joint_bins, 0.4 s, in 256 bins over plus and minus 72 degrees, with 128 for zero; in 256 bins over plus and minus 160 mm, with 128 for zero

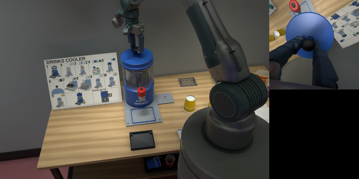R joints -12 38 84 0 58 73, 642 130 342, 0 -1 -100, 87 49 0, 34. Torso joints 254. Base. Camera -355 441 936, 74 -22 -64, -33 -94 -6

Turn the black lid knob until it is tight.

131 128 129 129 128 214 0 128 128 128 128
